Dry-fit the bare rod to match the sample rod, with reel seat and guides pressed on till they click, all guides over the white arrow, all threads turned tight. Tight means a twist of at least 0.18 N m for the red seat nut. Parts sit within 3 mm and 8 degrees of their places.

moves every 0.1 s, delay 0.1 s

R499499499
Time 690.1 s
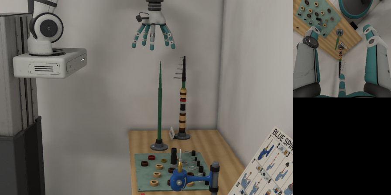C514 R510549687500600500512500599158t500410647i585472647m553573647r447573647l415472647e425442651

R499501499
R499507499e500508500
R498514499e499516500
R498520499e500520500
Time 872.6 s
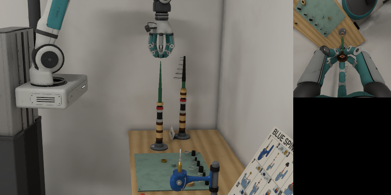C514 R518559685500600500505500600027t500479646i520493646m513518646r487518646l480493646e425472649

R499499499
hold
R499501499m497496498r503497498l504502498
R499510499t500503498i496501498m497497498r502497499l503501498
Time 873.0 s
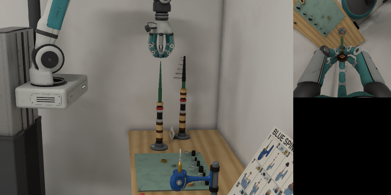C514 R518559685500600500505500600027t500479646i520493646m513518646r487518646l480493646e425472649

R499520498m498497498r502498499
R498528498504500500500t500502499i497501499m498498499
R498532497508500499500l503501499
R498532496512500499500
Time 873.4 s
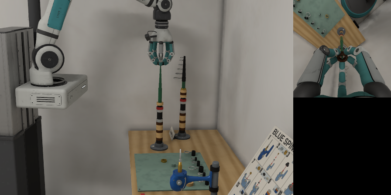C514 R518569685500600504505496600028t500479646i520494647m513518646r487518646l480494646e427472650

R498530496516500499500t500502499r502498499l502501499
R499529496518500499500
R499527495518500499500
R499518495518500499500i498500499l502500499
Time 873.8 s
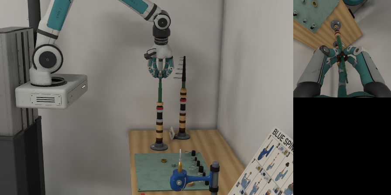C514 R518583684501596528505472596028t500479646i520494647m513518646r487518646l480494646e430473647

R498507495518500499500
R498502495518500499500
R498501496518500499500
R499501496518500499500
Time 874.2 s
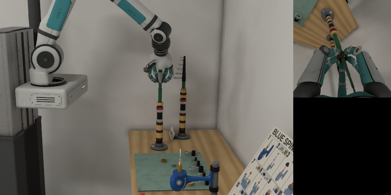C514 R517587683502585553504447585028t500479646i520493647m513519646r487518647l480493646e433474644

R499501496518500499500
R499502496518500499500
R499502496517500499500
R499507497514500499500t500501500i498501499
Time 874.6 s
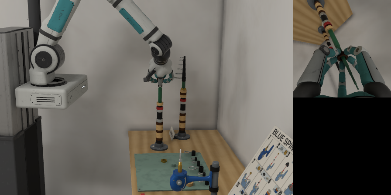C514 R518587683503567574503426567029t500480646i520493646m514519647r486519647l480493646e439476640

R498513498511500500500
R498519499506500500500i498501499m500499499
R498524499l501501500
R498525500499500500500
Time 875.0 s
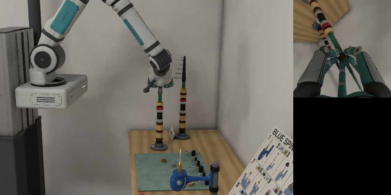C514 R518594682504557582503418557025t500481646i519494646m513517646r488517646l481493645e447481637

R499524500497500500500
R499521501491500500500r501498499
R498519501485500501500
R498515501484500501500
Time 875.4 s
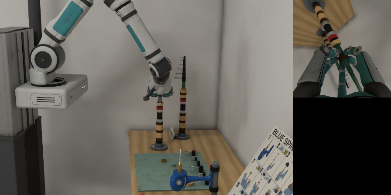C514 R518604682503565576503424565027t500481646i519494646m514518646r487518646l481494646e453484638

R499512500486500500500
R499509499491500500500t500497500i502500500m500501500r500500499l499500499
R499506499t500491501i507498500m503505500r497505500l493498500
Rt500485503i511496501m505507501r495507501l490496501
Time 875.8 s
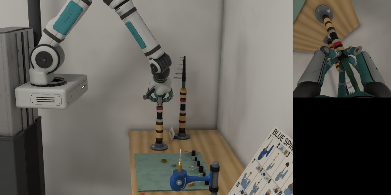C514 R517609682503577564504436576026t500483643i520494646m514519646r486519646l480494646e451483641

Rt500484504m505507501r495507501l490497501
Rt500493501m503504501
Rt500498500
hold
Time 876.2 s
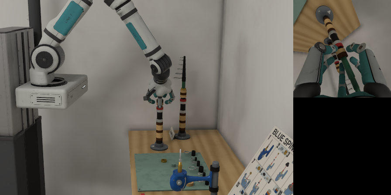C514 R518610682502577564504436577047t500468647i530490647m518525647r481526647l470491646e452483641

hold
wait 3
R498495488499500500500t500501500r500499500l501500500
R498491476496500500500
R500490464492501500500
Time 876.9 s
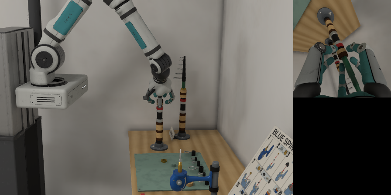C514 R517609679502578563504437578047t500468647i530490647m518525647r481526647l470490646e451483641

R503494456488502500500
R508503455485503501500
R511512458483503502500
R513516459481504502500
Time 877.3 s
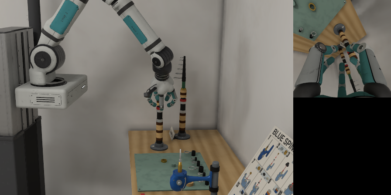C514 R520609660503588547507453588047t500469647i530490647m518525647r481525647l470490646e447480637

R512517460481504501500
R512516460481504501500
R512517460481504502500
R514518459482504503500
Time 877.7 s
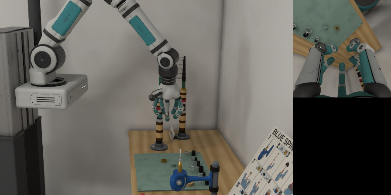C514 R525617642503598521514479597047t500469647i530490647m518526647r481525647l470490646e451483636

R514519457484505502500
R514520454489505501500
R514521452494505501500
R514522451497505500500
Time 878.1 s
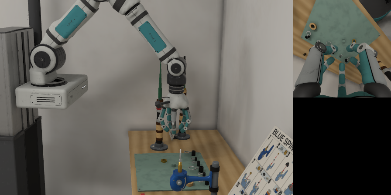C514 R532626622500600502521498598047t500469647i530490647m518525647r481525647l470490646e460490633

R514522451499504500500
R514521451499504500500
R514522453499505499500
R512526457499505499500
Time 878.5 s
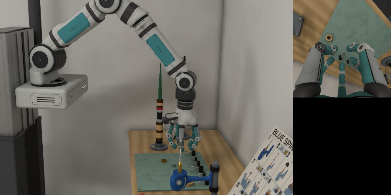C514 R539636600499600501527500596047t500469647i530490647m518525647r481525647l470490646e468500622

R510529464
R506529478500502500500
R501525492
R499514499
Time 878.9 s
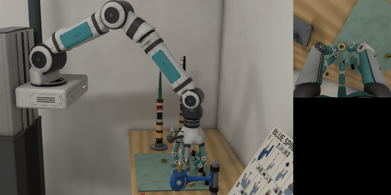C514 R542649587499600501532499595047t500469647i530490647m518525647r481525647l470490646e475513613

R499503500499500499500
hold
hold
hold
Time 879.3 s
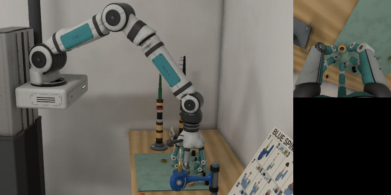C514 R542651587500600500532500595047t500469647i530490647m518526647r481525647l470490646e476515613

hold
R500499501
hold
R499500501
hold
R499499500
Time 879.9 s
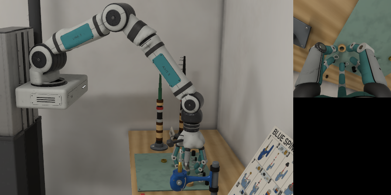C514 R543651587500600500532500595047t500469647i530490647m518525647r481525647l470490646e476515613

hold
R499503500t500504500i496501500m498497500r503497500l503501500
R499510500t500503499i496501499m498497499r503497499l503501499
R500517500t500505498i493502497m496494497r505494497l506502497
R500522500t500501500i498501500m499498500r501499500l502500500
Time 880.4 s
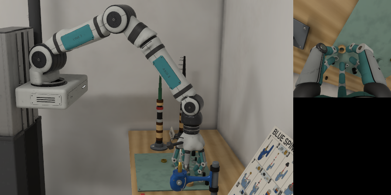C514 R543654587500600500532500595041t500472646i527491646m517523646r483523646l473491646e477517613

R499522500t500502500i497501500m498498500r502498500l502501500
R498519500t500502499i497501499m498497499r502497499l503501499
R499513500t500499501i501500501m501501501r499501501l498499501
R500505499l499499501
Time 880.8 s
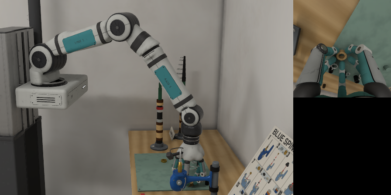C514 R543664588499600500532500595033t500475645i523492645m514520645r486520645l476492645e479524612

Rt500498501
Rr499501500
Rt500504500i497501500m498497500r502497500l502501501
Rt500505500i495502500m497496500r503496500l504502500
Rt500505500i495502500m497496500r503496500l504502500
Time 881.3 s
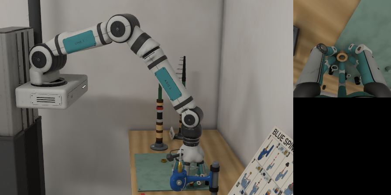C514 R543664587500600500532500595038t500473647i525492647m516522647r484522647l474491646e480525611

Rt500505500i494502500m497496500r503496500l505502500
Rt500504500m497496500r503497500l505501500
Rt500502499i496501498m498497498r503497498l503501498
Rt500503497i493502496m496495496r504494496l505502496
